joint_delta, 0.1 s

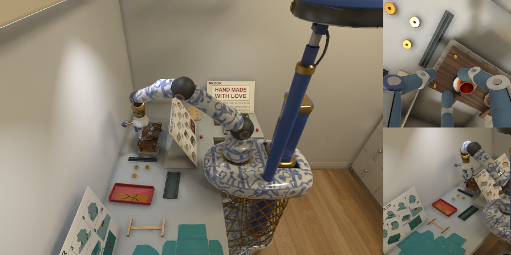R joints -6 47 -36 86 31 58 54, 563 -160 146, -1 0 -100, -3 -100 0, 37, tips 0 -27 146, 23 13 146, -23 13 146. Torso joints 577. Base. Camera 308 827 993, -1 -78 -62, -100 1 1

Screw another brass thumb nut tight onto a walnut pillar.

R480488553494459488366500t500500500i500500500m500500500 B500500500
